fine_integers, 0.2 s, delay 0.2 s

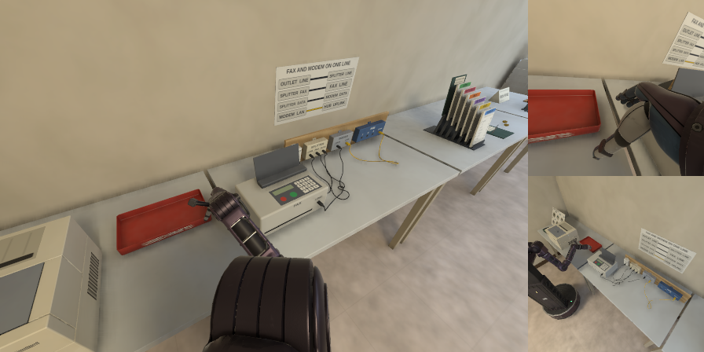R 331 -549 149, 50 -10 -86, 7 -99 16, 81, tips 13 -11 103, 18 88 105, 3 90 105, -11 90 102, -24 88 86. Base. Head -80 39. Camera 64 -88 679, 14 -77 -63, -98 -17 0
33122,-54867,14944,29016,1569,7755,8060,1256,-1061,10292,1772,8763,10474,335,8974,10540,-1055,9018,10187,-2403,8763,8592,0,0,0,-13965,6739

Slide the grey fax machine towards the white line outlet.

29455,-57506,11138,26875,5663,-3739,8060,1256,-1068,10290,1728,8935,10371,302,8910,10541,-1047,9054,10220,-2342,8739,8651,11,18,1,-13959,6741
